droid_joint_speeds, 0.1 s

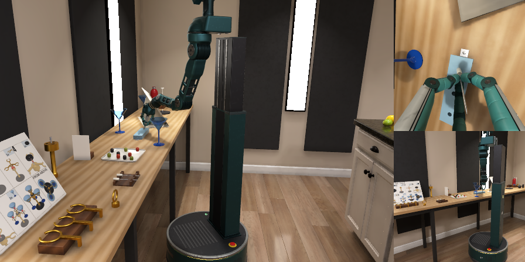R joints 76 20 74 34 -40 135, 263 -521 70, 17 -32 -93, -64 68 -35, 0, tips 0 -7 152, 10 6 152, -4 3 151. Torso joints 754. Base. Camera 775 1612 593, -38 -89 -25, -92 39 1

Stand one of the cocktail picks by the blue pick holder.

[-0.11, 0.63, -0.76, -0.50, -0.47, 0.46, 1.00, 0.000, 0.000, 0.000, 0.000, 0.000, 0.000, 0.000, 0.000, 0.000, 0.000, 0.000, 0.000, 0.00]
